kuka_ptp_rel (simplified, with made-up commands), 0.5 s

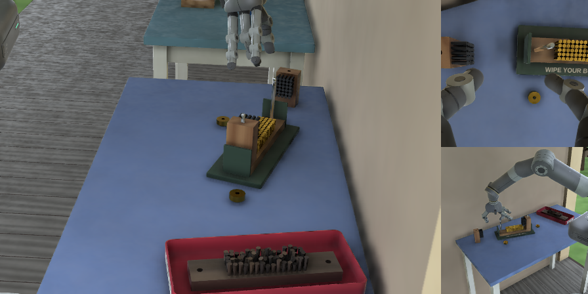R joints -52 53 -35 84 2 45 127, 700 251 182, 31 -19 -93, -46 -88 3, 76, tips 0 -51 176, 30 125 157, 0 49 178, -30 122 159. Torso joints 850. Camera 414 -1291 729, 11 88 -46, 99 -11 4

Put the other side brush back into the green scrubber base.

PTP_REL {A1 1.70, A2 15.17, A3 -0.55, A4 -26.38, A5 -2.46, A6 14.53, A7 3.16}
GRIP(77.0)
